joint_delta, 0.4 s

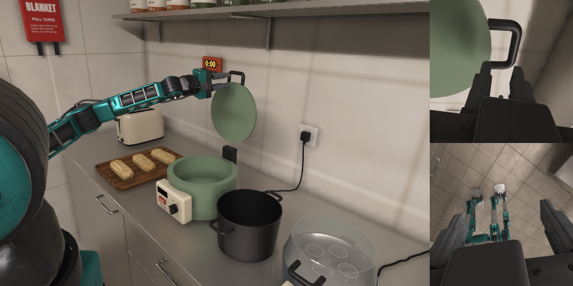R joints 142 28 -126 68 -47 101 -150, 483 -226 374, 0 0 -100, 0 -100 0, 94. L joints 129 71 -113 62 -144 27 -41, 592 686 475, 84 54 6, 0 -10 99, 26. Torso joints 232. Camera 584 -315 628, -2 93 -37, 100 4 2

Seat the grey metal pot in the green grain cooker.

R500501500502499499500500 L572506430562750594249500
